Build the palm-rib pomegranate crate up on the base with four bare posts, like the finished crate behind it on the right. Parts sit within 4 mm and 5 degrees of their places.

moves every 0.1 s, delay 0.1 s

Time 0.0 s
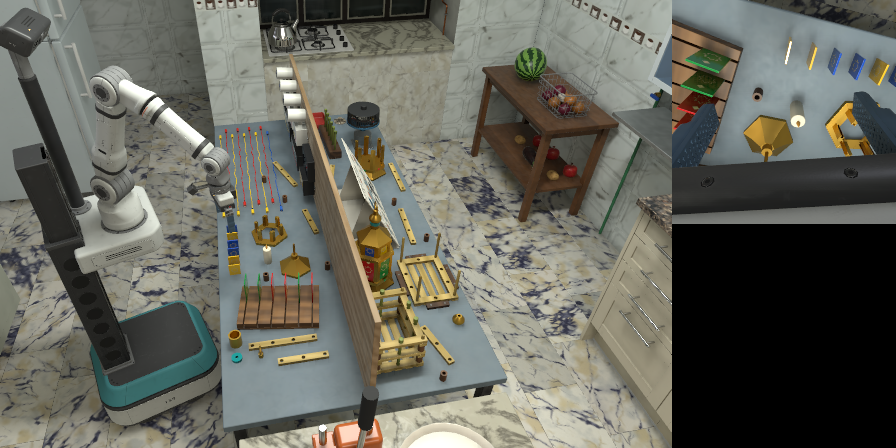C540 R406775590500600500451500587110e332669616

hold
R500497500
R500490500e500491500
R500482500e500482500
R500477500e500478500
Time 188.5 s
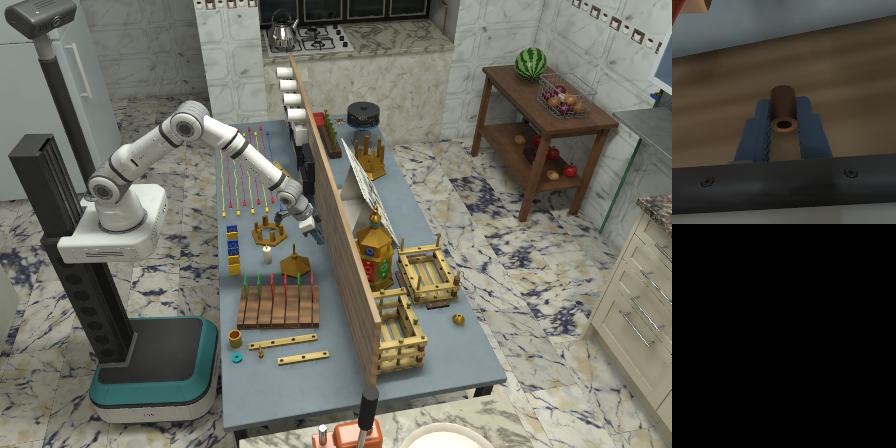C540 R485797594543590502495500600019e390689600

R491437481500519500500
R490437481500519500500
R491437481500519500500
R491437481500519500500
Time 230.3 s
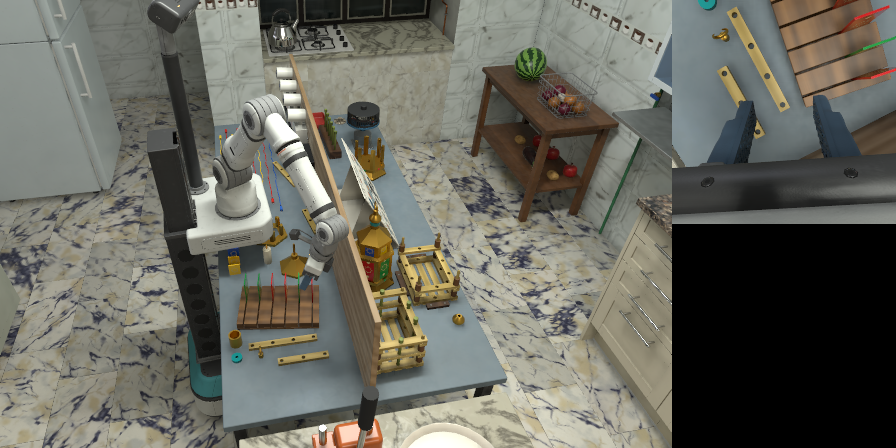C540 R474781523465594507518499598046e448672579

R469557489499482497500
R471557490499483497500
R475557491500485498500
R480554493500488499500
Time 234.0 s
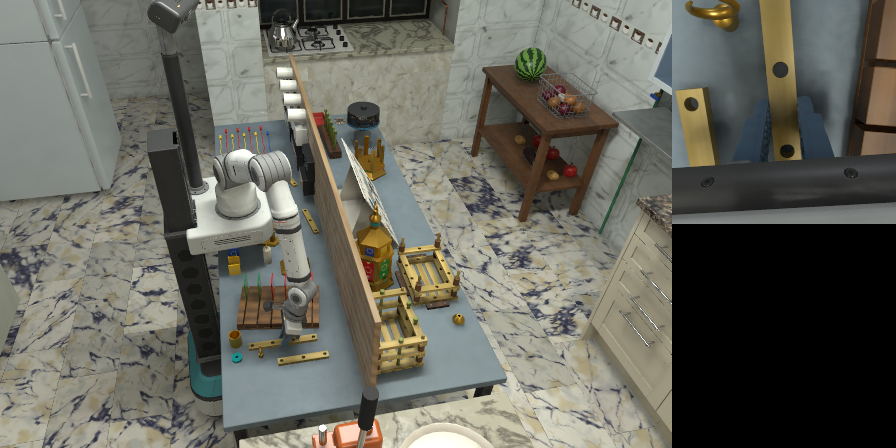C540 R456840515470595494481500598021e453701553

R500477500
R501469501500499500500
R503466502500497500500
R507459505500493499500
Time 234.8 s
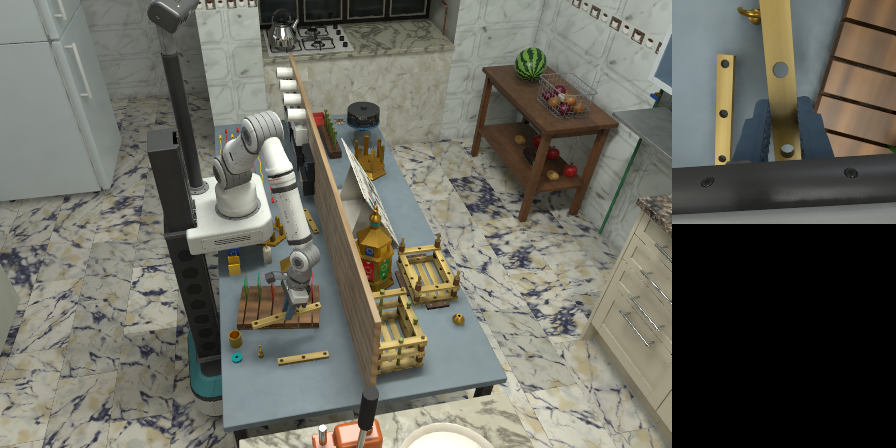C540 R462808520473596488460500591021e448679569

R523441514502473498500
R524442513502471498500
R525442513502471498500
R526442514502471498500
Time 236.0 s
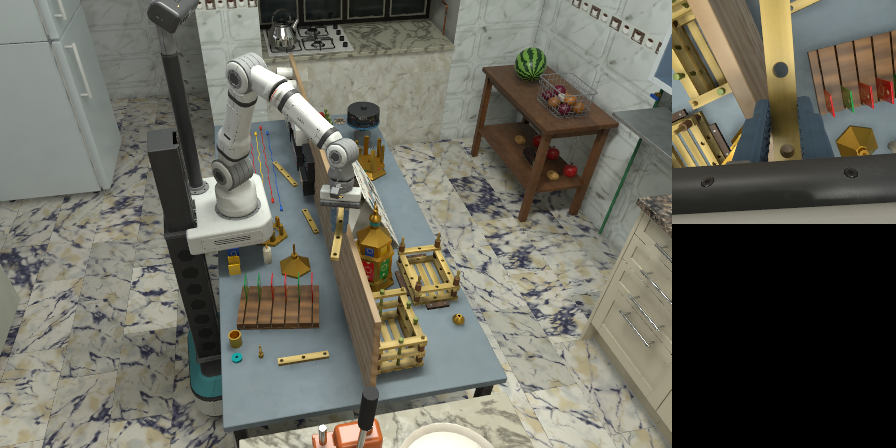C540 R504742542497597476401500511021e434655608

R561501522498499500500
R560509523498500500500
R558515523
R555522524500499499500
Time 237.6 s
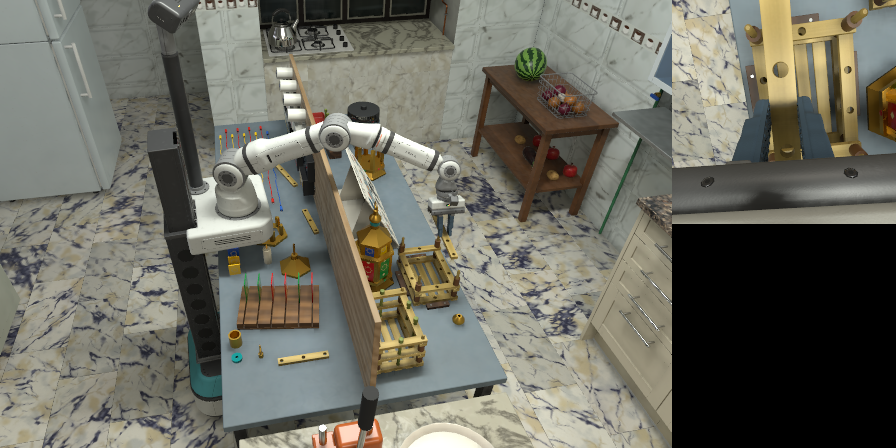C540 R591787586504595470401499484021e498706615

R515536508
R506526502
R502517500
R500508500
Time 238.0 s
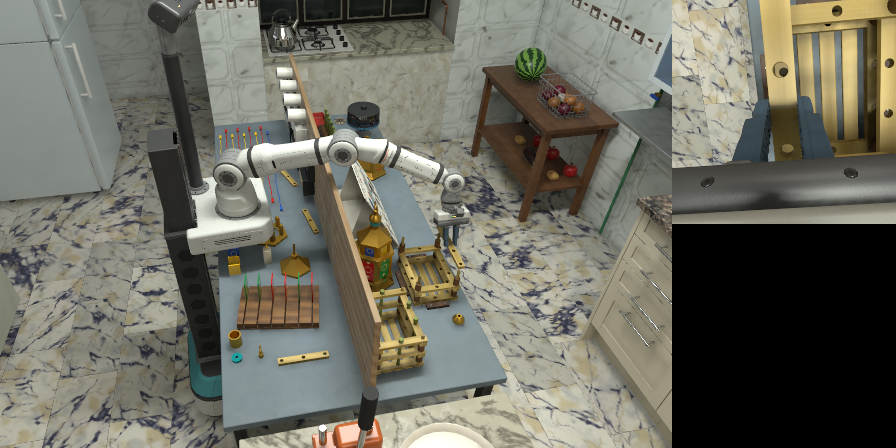C540 R597801589506595470402500481021e504721617

hold
hold
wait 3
R500502500
R500505500
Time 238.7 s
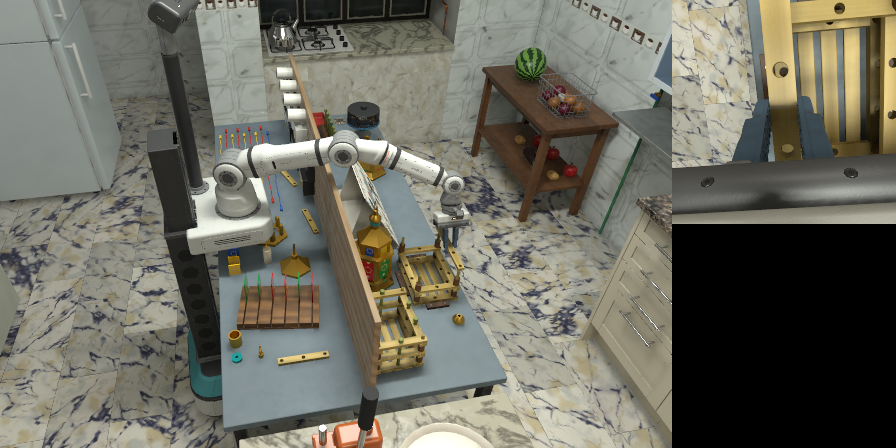C540 R597802589506595470402500481021e505722617

R500506500
R500505500
R500505501
R500506501
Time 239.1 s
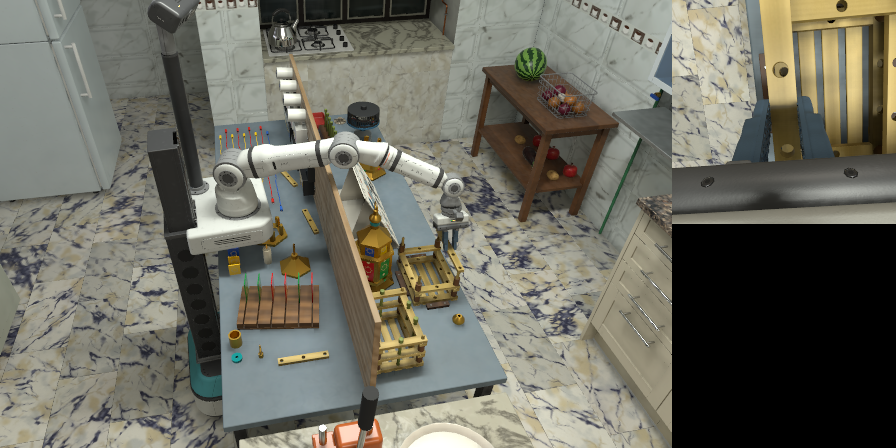C540 R597805589506595470402500481021e505724617

R500506500
R500505500
R500504500
hold
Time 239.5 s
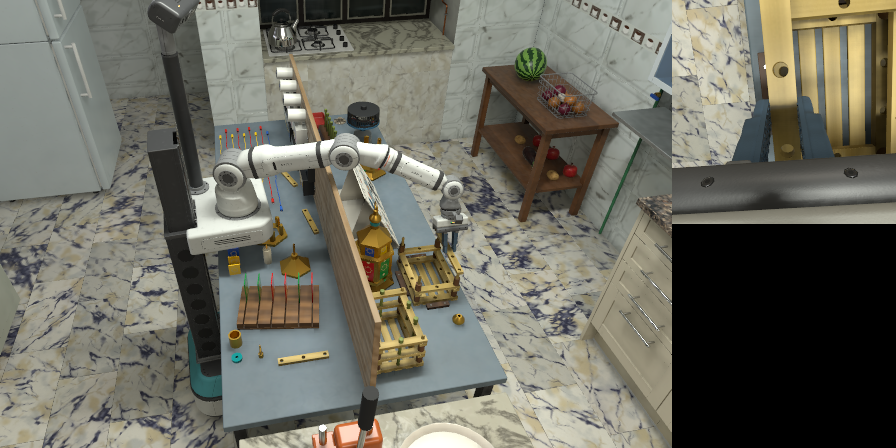C540 R597807590506595469402500481021e506725617

hold
hold
R500507500
R500514500
R500516500
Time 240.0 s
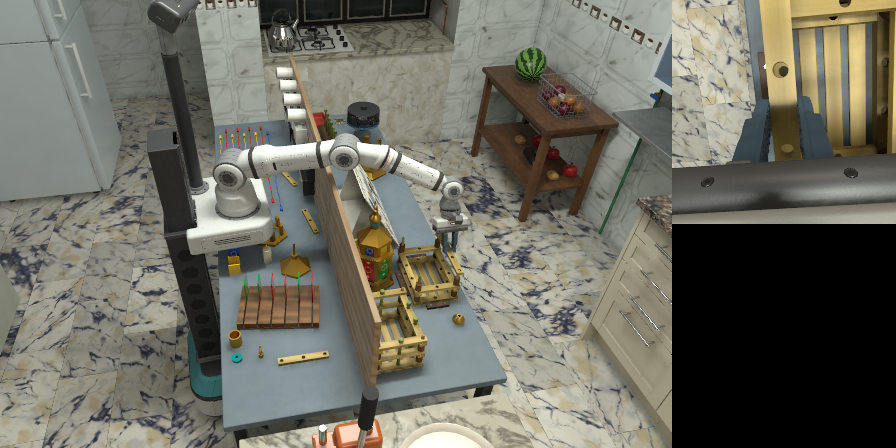C540 R597808590506595470402500481021e506726617

R500512500
R499506500
hold
hold
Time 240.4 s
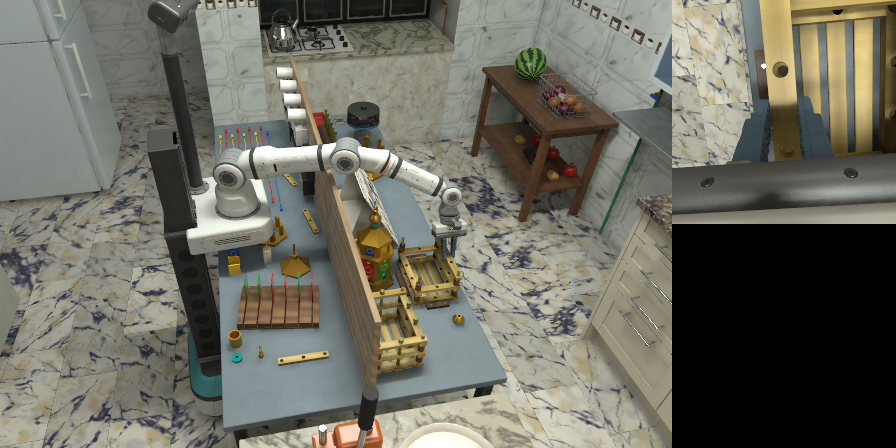C540 R597814590506595470402500481021e506729617

R500500500
hold
R500500500500500500515
hold
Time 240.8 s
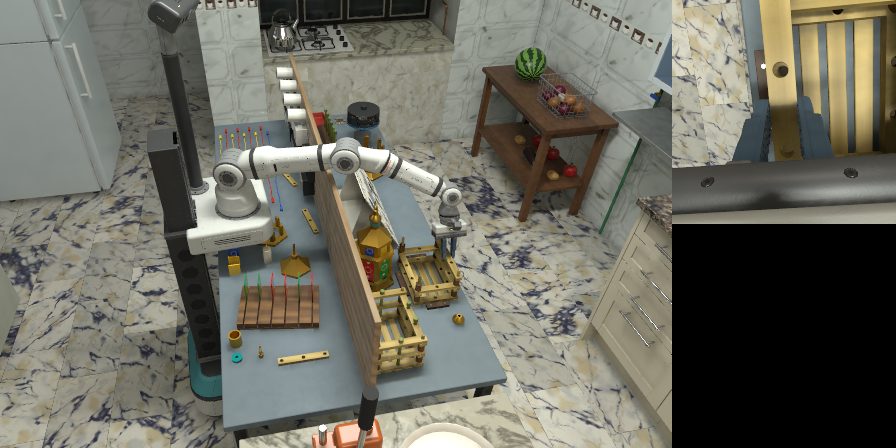C540 R597814590506595470402500481021e506729617

hold
hold
R500497500500500500538
R500487500
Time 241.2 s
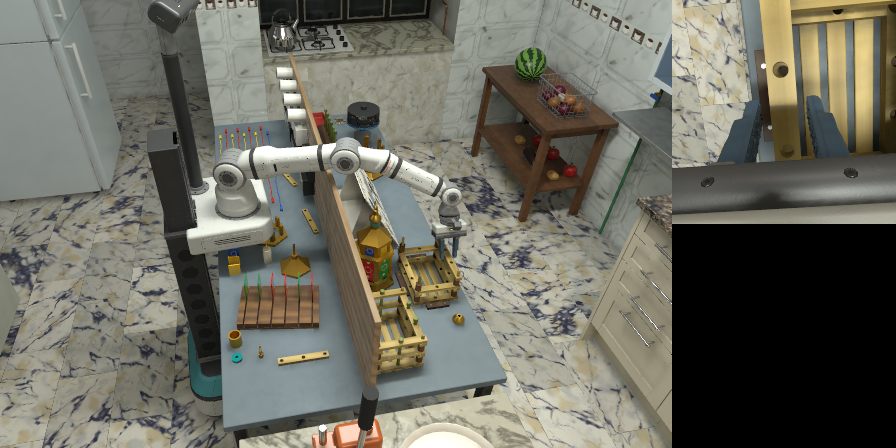C540 R597814590506595470402500481040e506729617

R499475501
R494463505
R487457510500499500500
R479458516499498500500
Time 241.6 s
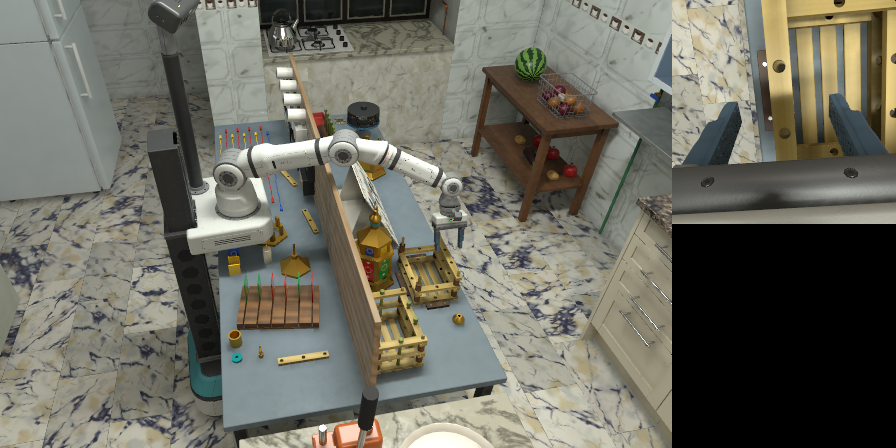C540 R596802591506595470402500481074e505722617

R473465521499498500500
R467472526499498500500
R464475529499497500500
R459475532499497500500
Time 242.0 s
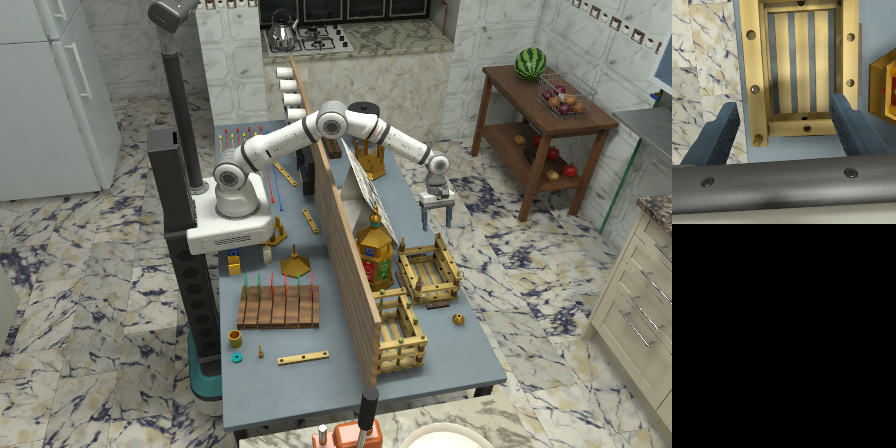C540 R583788601508594468403501477074e495699622

R456474534499497501500
R453474536499497501500
R452473537499497500500
R452472538498497500500
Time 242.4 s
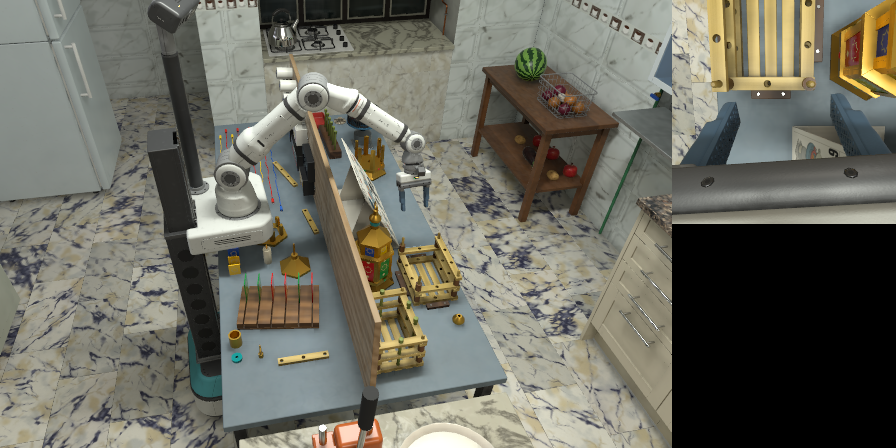C540 R564777615510594467404500472074e480679630

R453472538498497500500
R454472538499496501500
R454471538499496501500
R453471538499497500500
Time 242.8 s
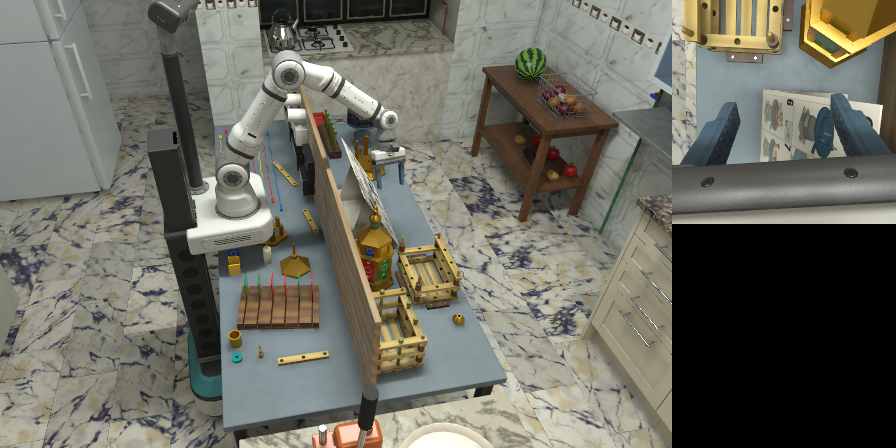C540 R544765631512593465406500467074e461665637

R453472539499497500500
R453473539499497500500
R453474539499497500500
R451476538499497501500
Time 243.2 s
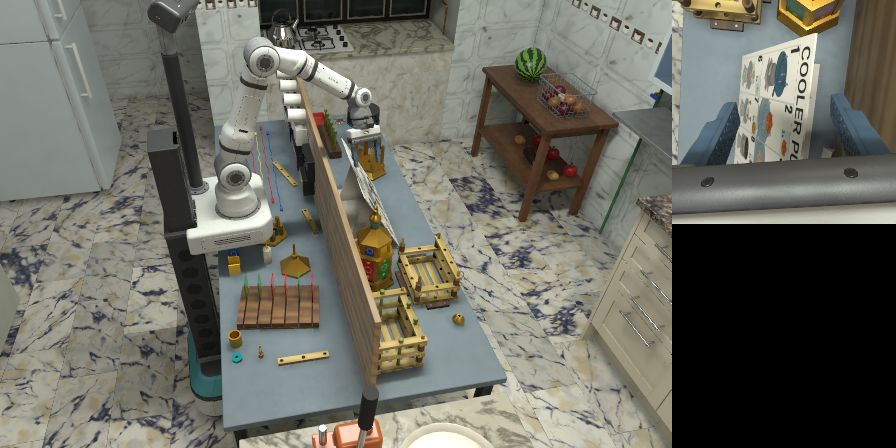C540 R523754648516592464407501462074e441656640

R450478537498497501500
R448480537499497500500
R446483537499497500500
R445486536499497501500
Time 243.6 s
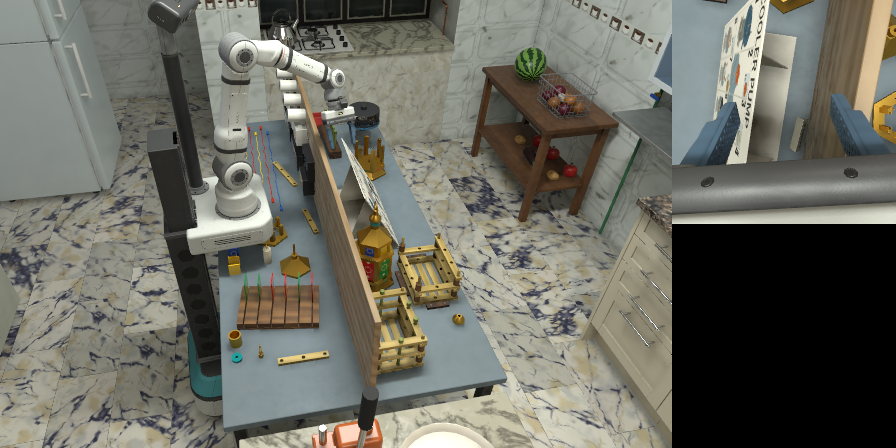C540 R501745663518591463409501458074e424651638

R445491536499497501500
R446497538500497500500
R446504539500497501500
R448512540500496501500
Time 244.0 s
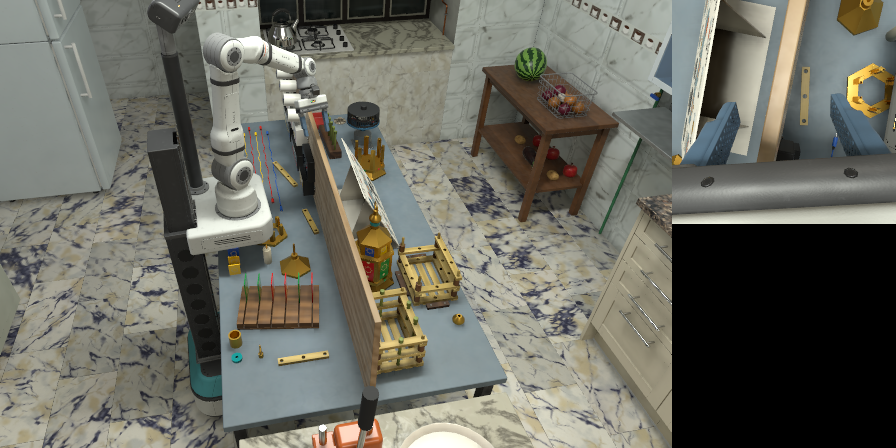C540 R477742678521591463411501453074e414650634

R451520541501496501500
R454528541501496502500
R457534541501495502500
R460539540501495501500
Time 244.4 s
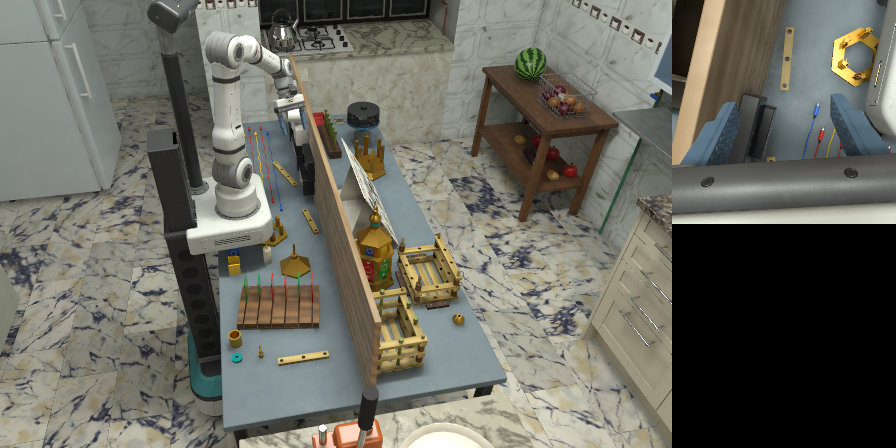C540 R456752694522591464415500448074e414651640

R462542538501495501500
R463544537501494501500
R465546538501494501500
R468548539501495501500
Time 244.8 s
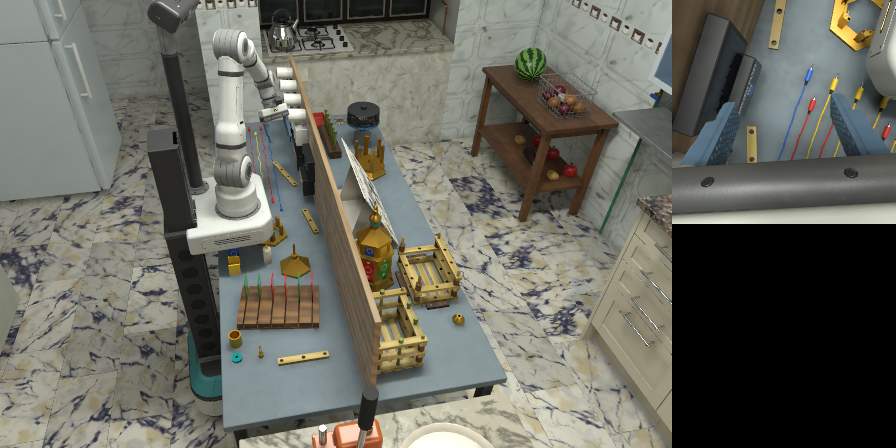C540 R440769710525591467420500440074e415654658

R472549540502496502500
R478550542
R485550544502500502500
R495550548503503502500
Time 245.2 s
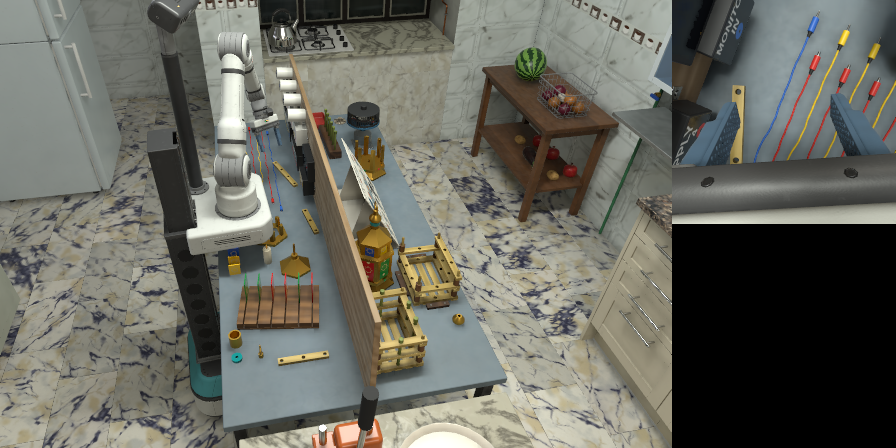C540 R429790726525592469422500437074e412665681

R503549549504505503500
R510549545505507503500
R514549539505508503500
R512547528503506502500
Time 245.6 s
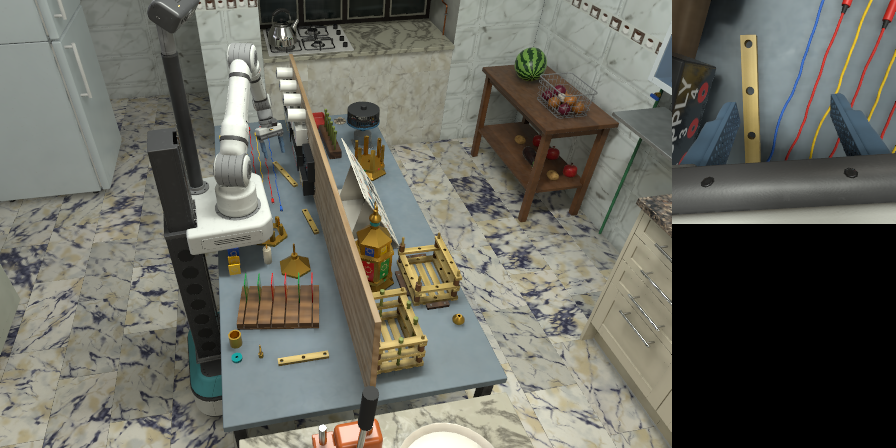C540 R431810745519594472418500443074e415681701

R508541517502504501500
R504531509
R502520504
R501510501
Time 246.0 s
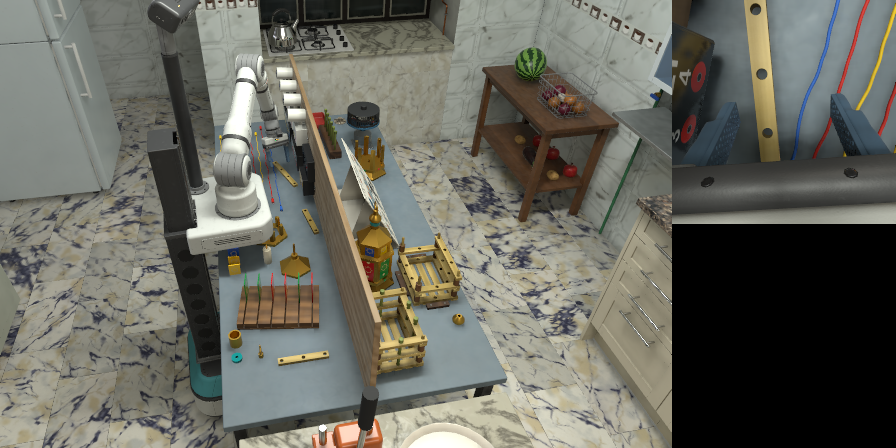C540 R434825752516595473415500448074e418695712

hold
hold
R500500500
R500502500
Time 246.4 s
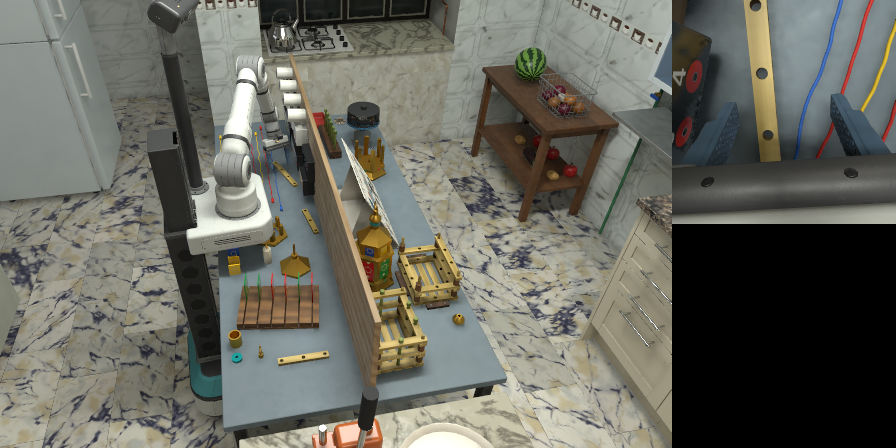C540 R434827752516595473415500448074e419697713

R500509500
R500517500
R499523500500501500500
R499523501
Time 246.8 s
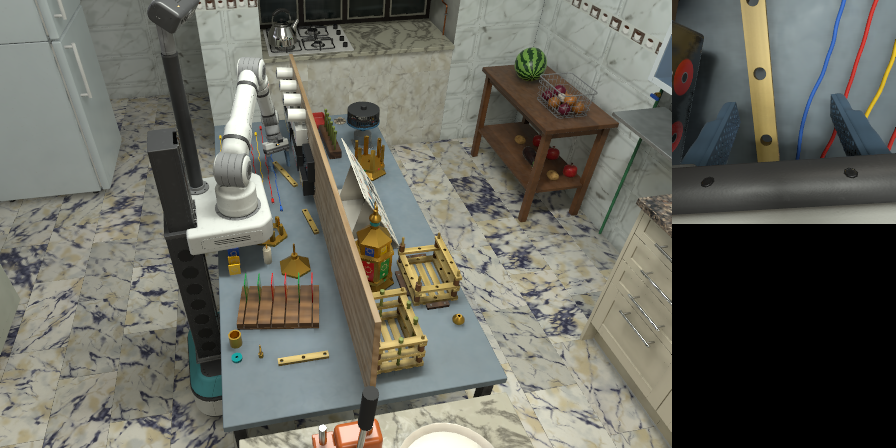C540 R434832752516595473415500448074e419700715

R500519500
R500512500
R500505500
hold
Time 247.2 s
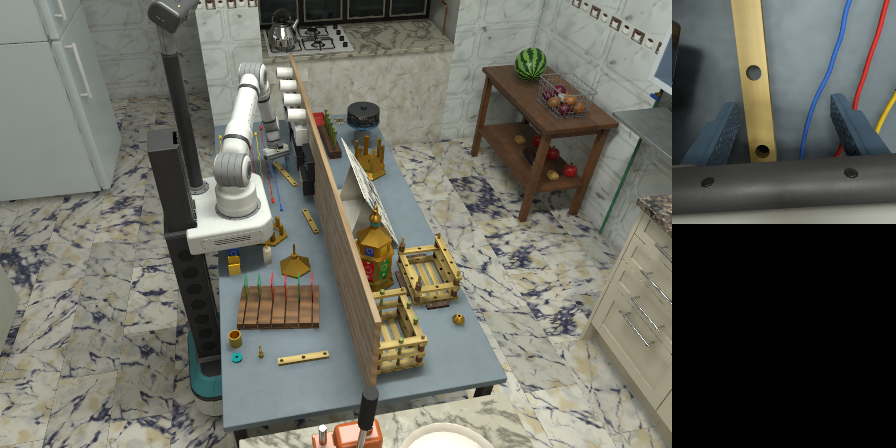C540 R434839752516595473414500448074e419706718

hold
R500500500500500500460
R500500500500500500460
R500500500500500500460
R500500500500500500460
R500500500500500500460
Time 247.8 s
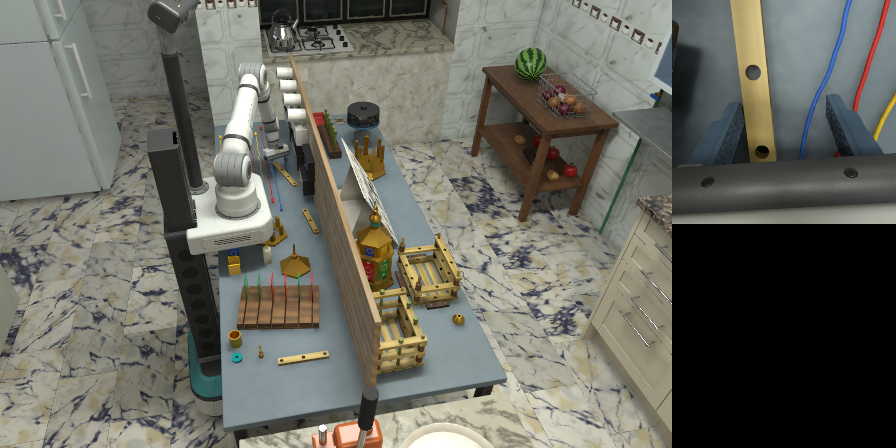C540 R434839752516595473414500448063e419706718

R500500499500500500460
hold
R500499500
hold
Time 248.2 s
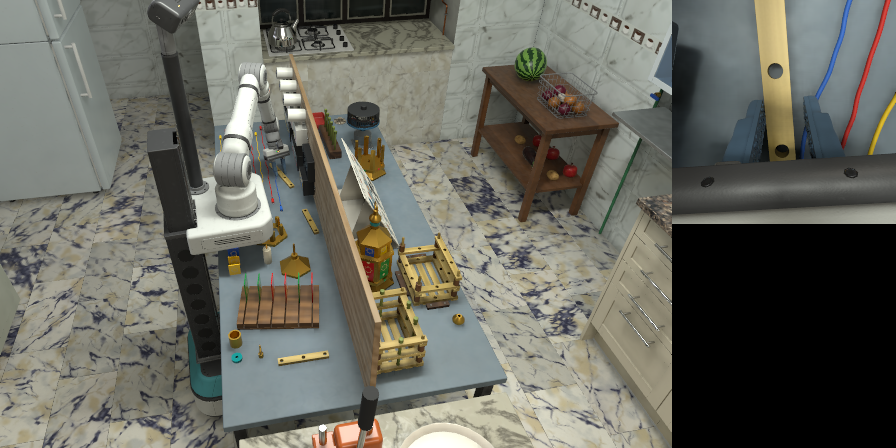C540 R434839752516595473414500448026e419706718

hold
hold
hold
R500488500500500500490
R499475499
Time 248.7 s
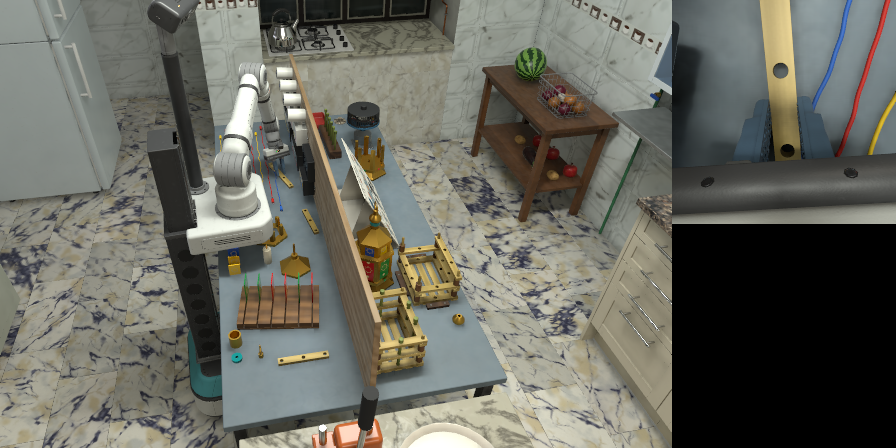C540 R434839752516595473414500448021e419706718

R497461492
R494453484500499500500
R490449473
R488450462499500500500
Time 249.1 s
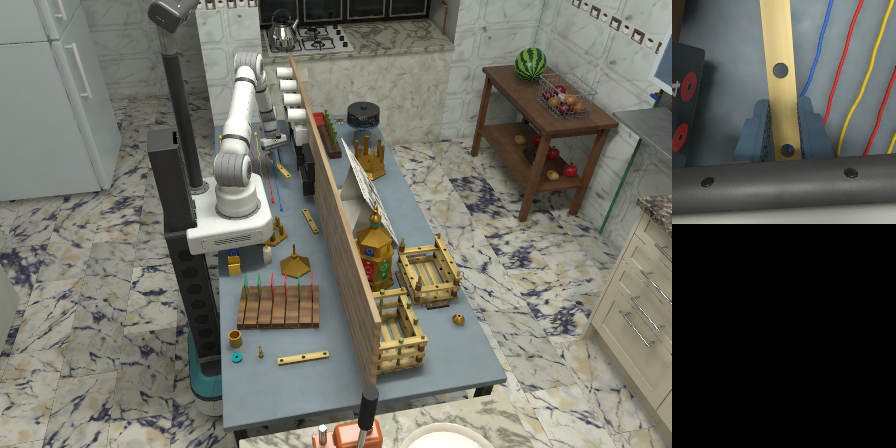C540 R432822748516595474415500448021e418693711

R489452455499502500500
R493454452499503500500
R501454452499506500500
R509453454499510500500
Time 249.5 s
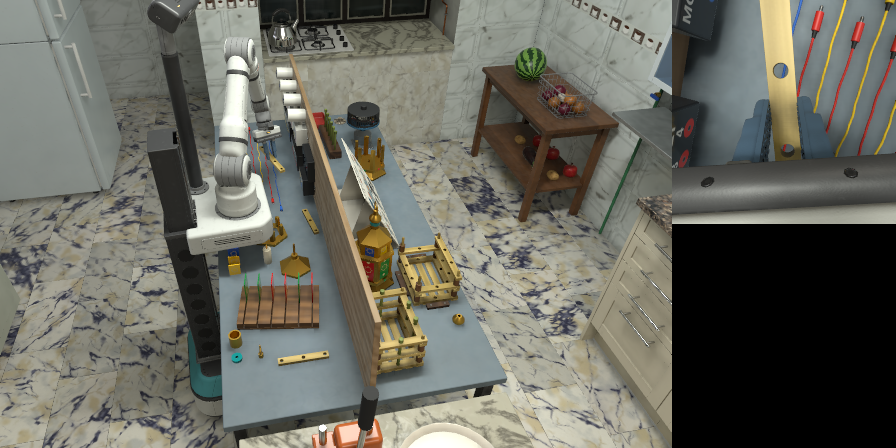C540 R428801728516595474413500450021e415673692

R517452457500513501500
R522452461500515501500
R527452464500516500500
R530452466501517500500
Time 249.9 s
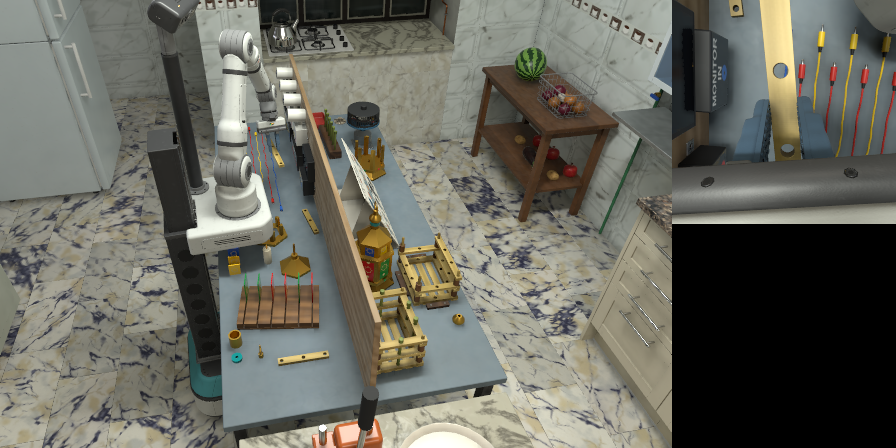C540 R436781710509596472405500468021e417658668

R531452466501518500500
R532452465500518500500
R533453466500519500500
R535455465500520500500
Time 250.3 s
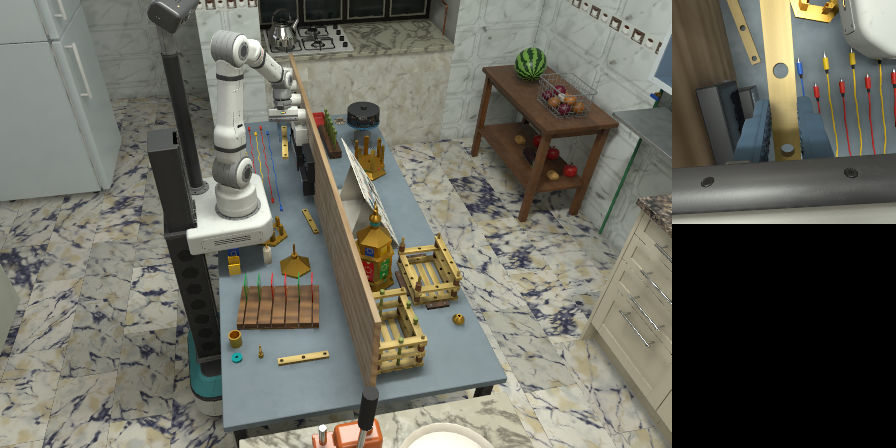C540 R449761695501596472400499493021e417652646

R537459463499521500500
R539464461499523500500
R543472460498526500500
R546480459496529500500
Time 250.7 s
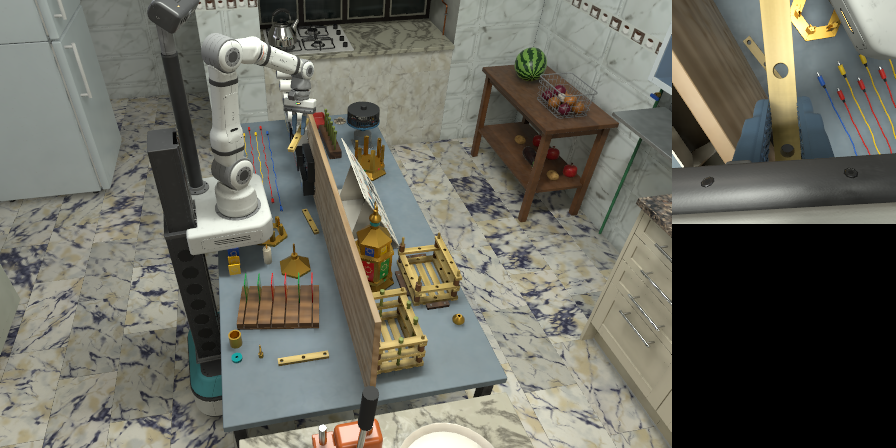C540 R464744679492596474403499526021e413650633

R548489459495531501500
R550496459496533502500
R551501458496534502500
R551504458496534503500
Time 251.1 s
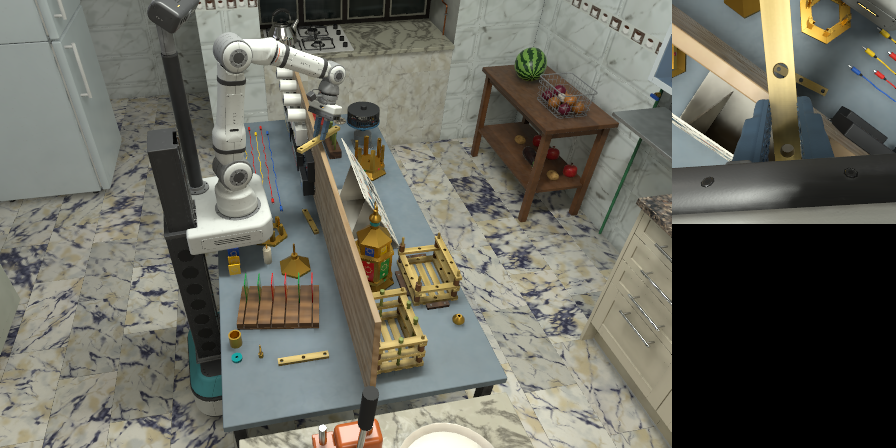C540 R484740662477594476425499566021e420651635

R551506459496535503500
R551506459497535504500
R550507458498535503500
R550509457499534503500
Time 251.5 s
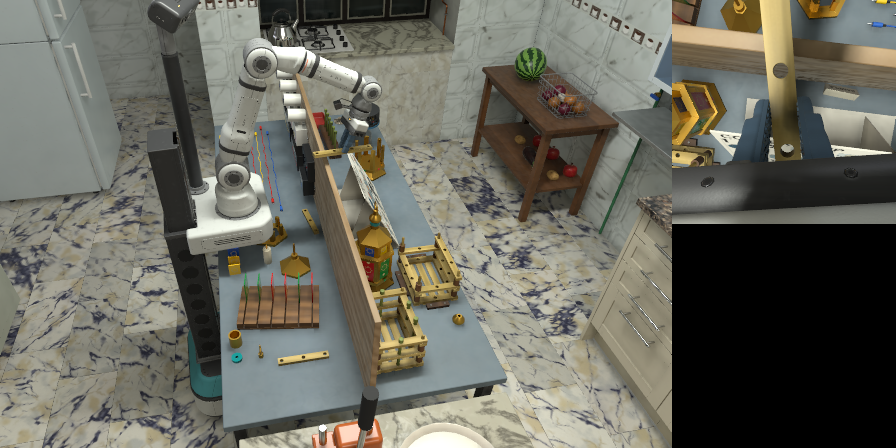C540 R506742645462592488468499595021e440655636

R549513457499534502500
R548517458499533501500
R546522458499532500500
R544527458499531499500
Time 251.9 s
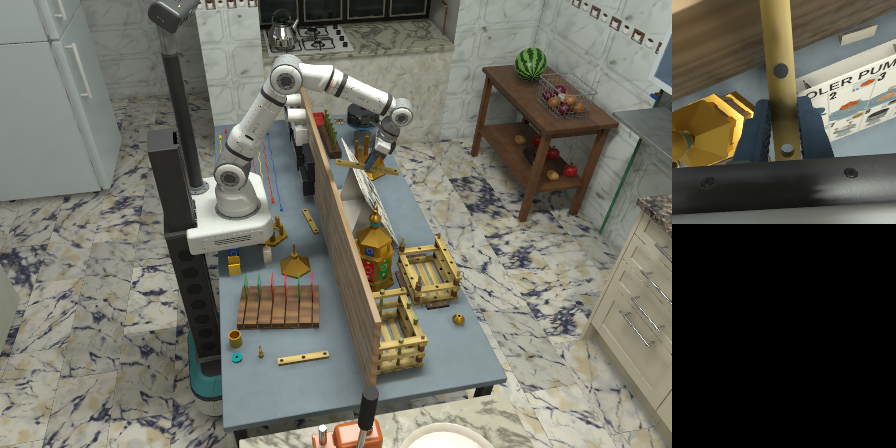C540 R529749626459591509522500598021e465667625

R542533458499530498500
R540537458499530497500
R538539458498531497500
R537541458497532497500
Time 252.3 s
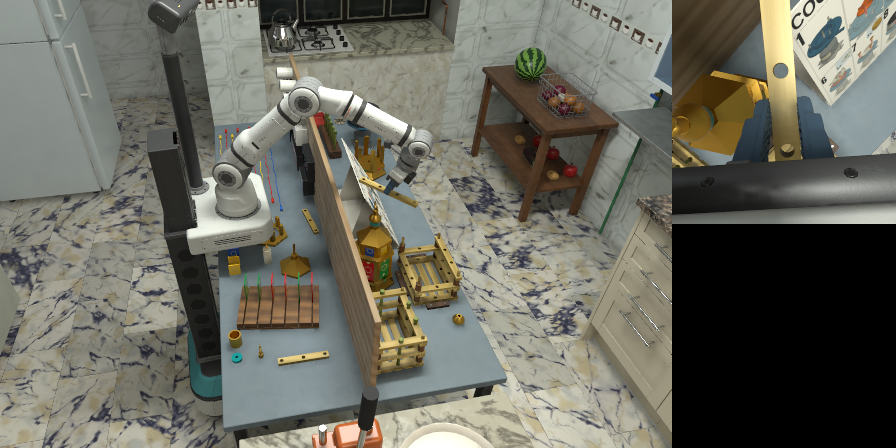C540 R544761610467592523557500582021e476676616

R534543458496534497500
R532545458496535497500
R527548461496532497500
R522550467496528498500
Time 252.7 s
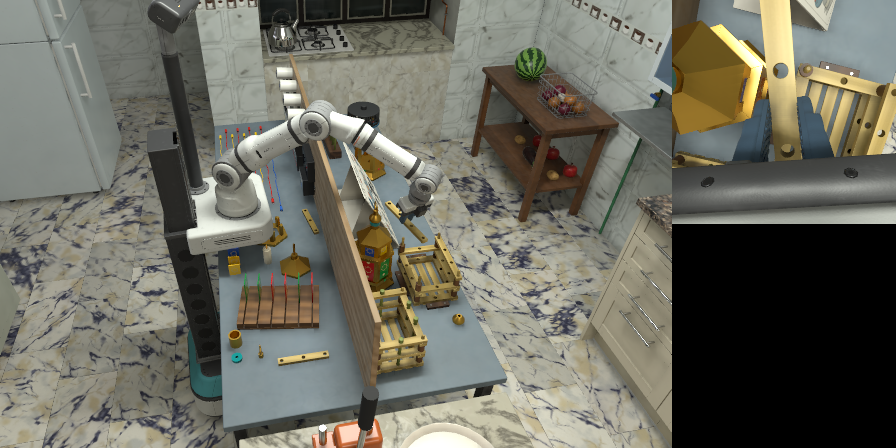C540 R558779593484594531589501545021e485689603

R515547477497521499500
R509542486498513499500
R504531494499506499500
R501520498
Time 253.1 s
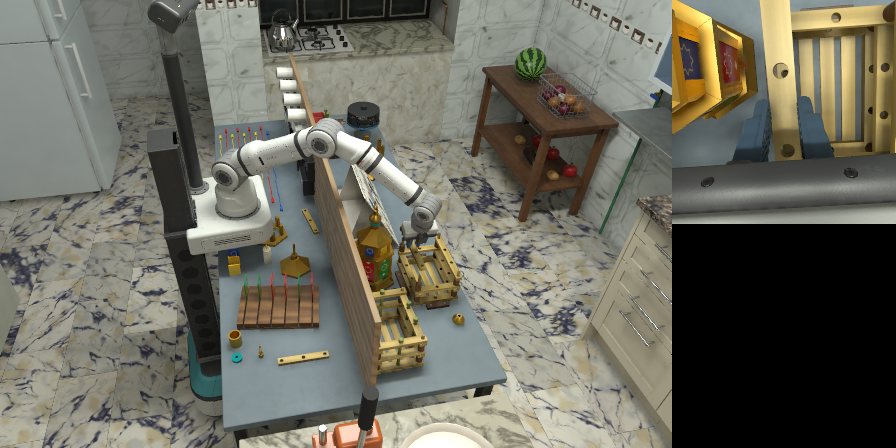C540 R564798585493595531598500520021e490700596

R500509499
hold
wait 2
R499501500
R499504500
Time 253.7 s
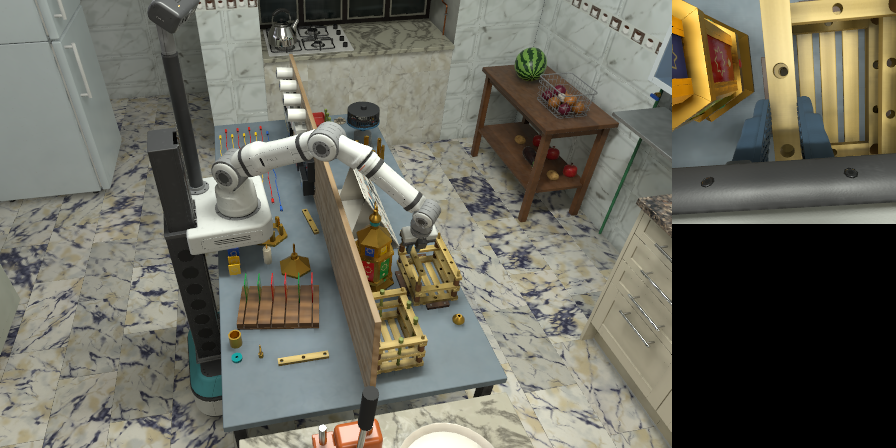C540 R564802584494595531598500520021e491703596

R498505499
R498506499
R499505500
R500505500
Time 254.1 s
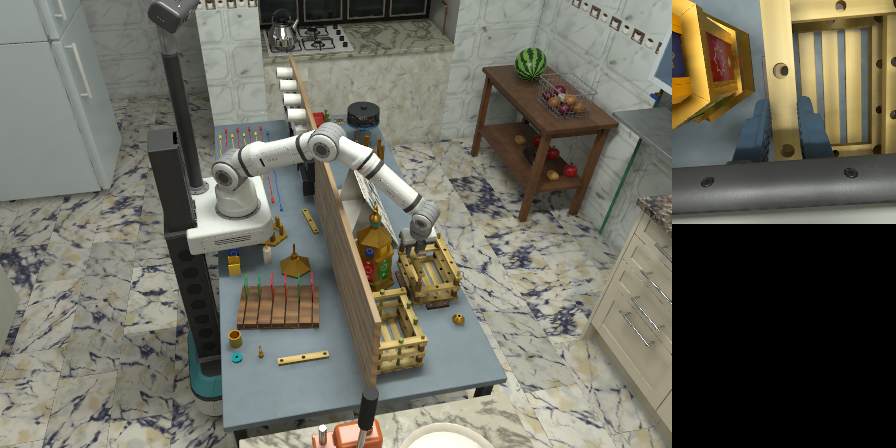C540 R563804584494595531598500520021e492704595

R500505500
R500505500
R499505500499500500500
hold
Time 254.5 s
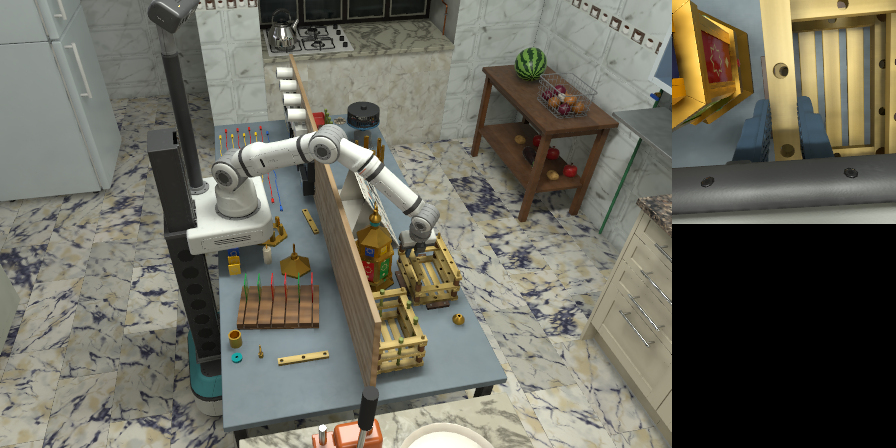C540 R564806584494595531598500519021e492705595

hold
hold
R500500500
R500501500
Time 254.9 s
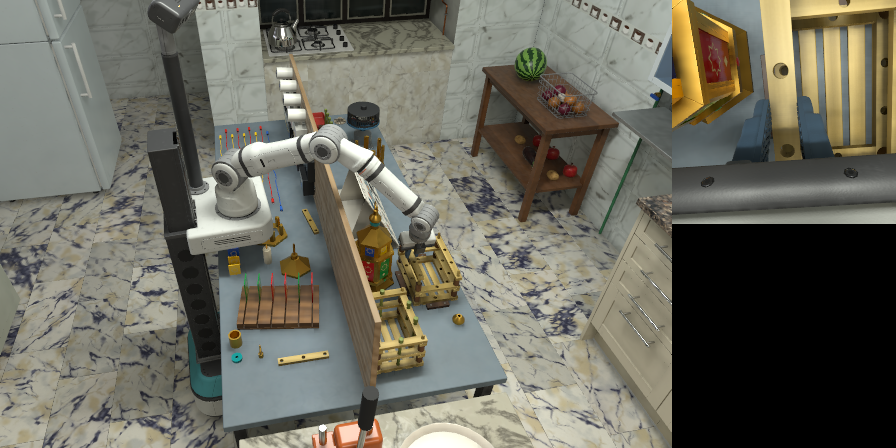C540 R563807584494595530598500519021e492705595

R500507500
R499514500
R499516500
R499513500
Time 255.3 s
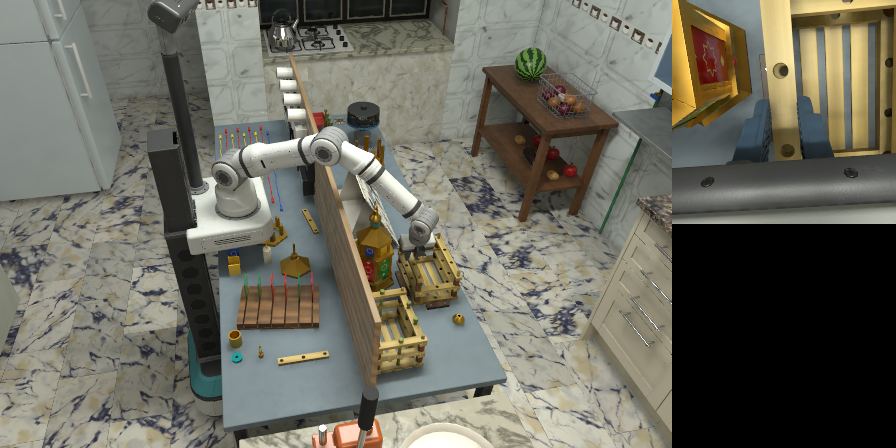C540 R563811584494595530598500519021e493707595

R500506500
hold
R500500500
hold
R499500500500500500515
hold
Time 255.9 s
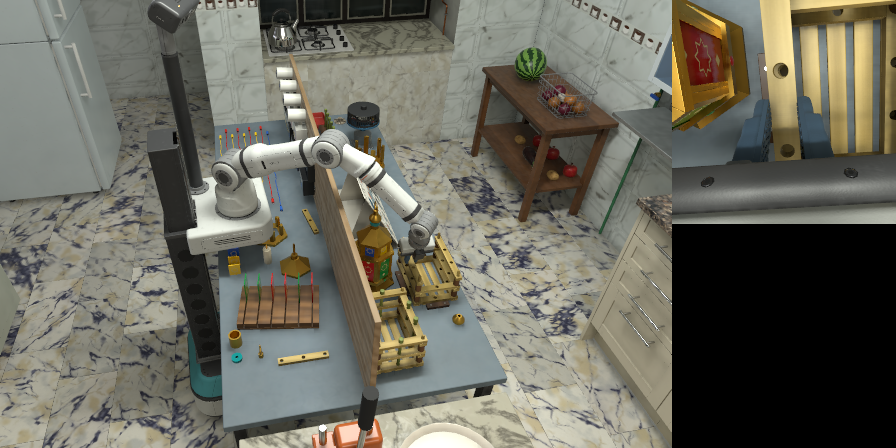C540 R564814584494595530598500520021e494709595

hold
hold
hold
hold
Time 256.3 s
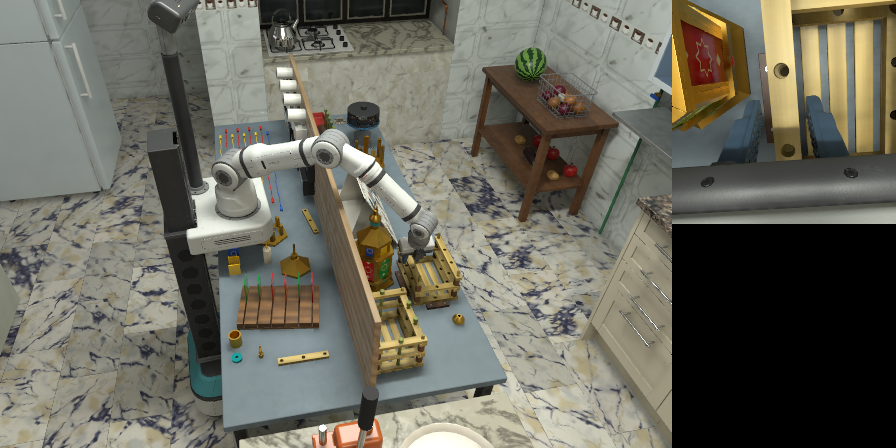C540 R563814584494595530598500520036e494709595

R500498500500500500510
R500489500
R500477499
R498461494500503500500
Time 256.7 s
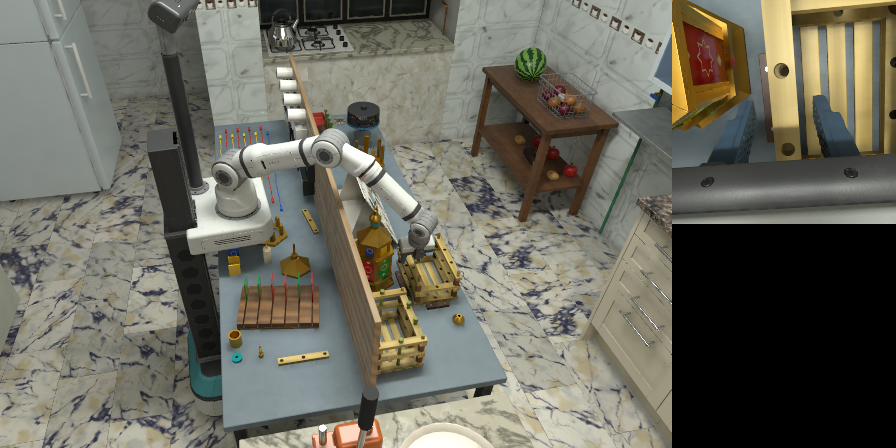C540 R563812584494595530598500520046e494708595

R495449487500506500500
R489445478501511500500
R482447472501515500500
R475450468500518500500
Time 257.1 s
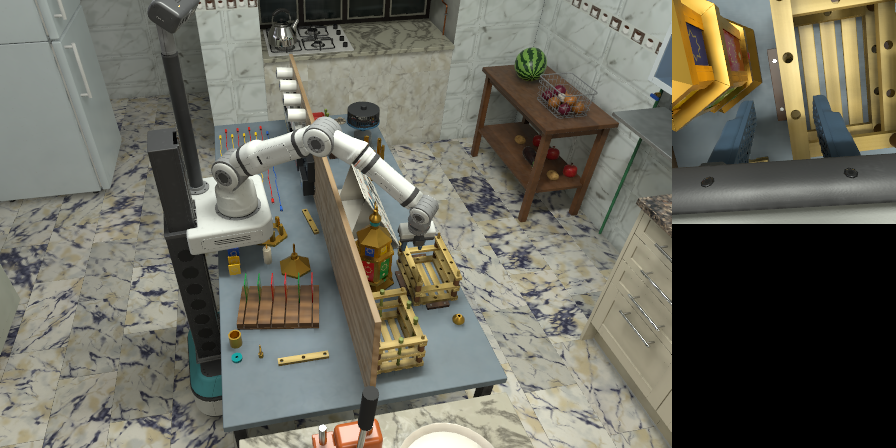C540 R561792579497595531599500511046e486697594

R469452468500519500500
R465454470501519500500
R463456471501520501500
R462457471500520501500
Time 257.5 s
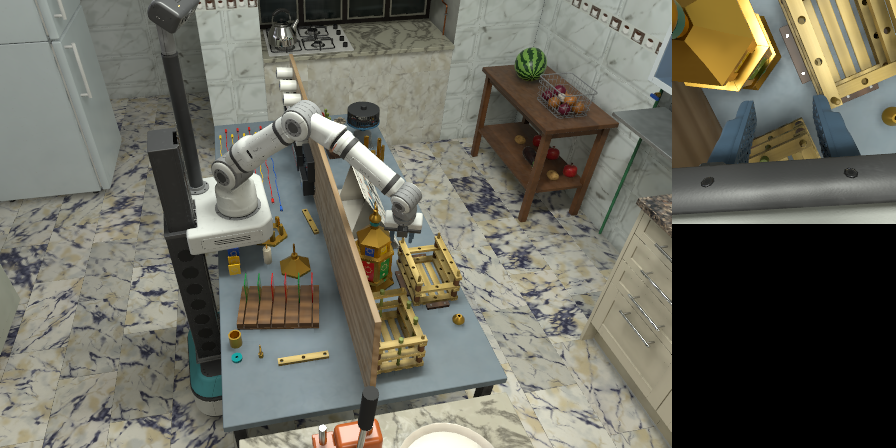C540 R548771565506595531599500483046e471681591

R462458471500520500500
R460460470500520500500
R458462469501520501500
R455469468500520501500
